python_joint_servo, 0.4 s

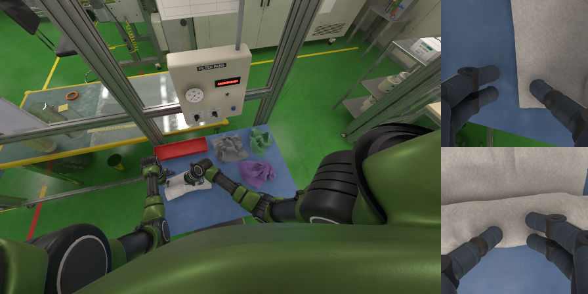R joints -39 -2 87 34 -62 119, 360 77 860, 0 0 -100, 0 -100 0, 22, tips 0 -20 145, 12 19 147, -12 19 146. L joints 6 1 80 -1 -107 -7, 441 250 829, 25 -5 -97, -97 0 -25, 29, tips 0 23 146, 12 -22 146, -12 -23 146. Torso joints 787. Base. Camera 95 -14 1773, 45 -11 -88, -23 -97 0
right.servo_j([-0.684, -0.041, 1.522, 0.596, -1.078, 2.081])
right.gripper.move(0.022)
right.move_thumb(0.000, -0.020, 0.145)
right.move_index(0.012, 0.019, 0.147)
right.move_middle(-0.012, 0.019, 0.146)
left.servo_j([0.105, 0.011, 1.404, -0.011, -1.861, -0.131])
left.gripper.move(0.029)
left.move_thumb(0.000, 0.023, 0.146)
left.move_index(0.012, -0.022, 0.146)
left.move_middle(-0.012, -0.023, 0.146)
torso.move(0.787)
base.move(0.000, 0.000, 0.000)

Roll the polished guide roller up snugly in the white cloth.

right.servo_j([-0.684, -0.039, 1.509, 0.600, -1.068, 2.072])
left.servo_j([0.104, 0.017, 1.387, -0.011, -1.851, -0.130])
left.move_thumb(0.000, 0.024, 0.146)
left.move_index(0.012, -0.023, 0.146)
